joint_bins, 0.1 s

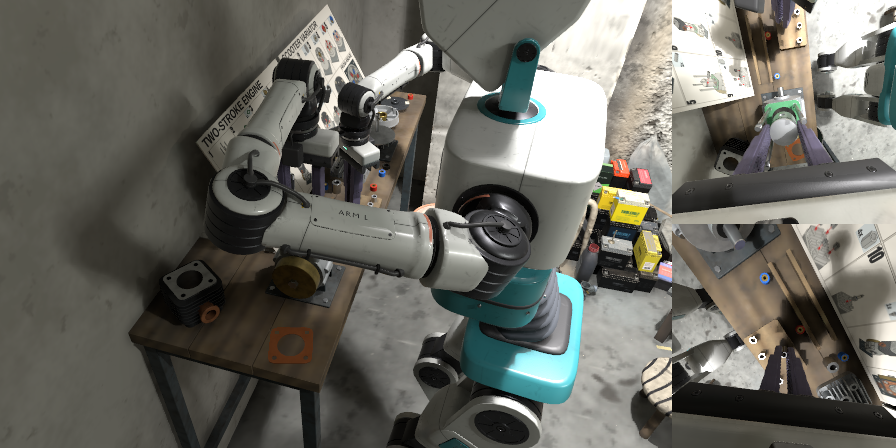R joints 83 45 -90 119 -97 88 19, 384 -163 51, 1 0 -100, 83 -56 1, 10. L joints 107 28 -90 107 -74 94 -5, 394 77 198, 0 0 -100, -100 -9 0, 49. Torso joints 346. Base. Camera 34 773 824, 29 -70 -65, -92 -39 0

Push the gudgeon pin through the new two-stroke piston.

128 128 128 128 128 128 128 0 128 128 128 128 128 128 128 77 128 128 128 128
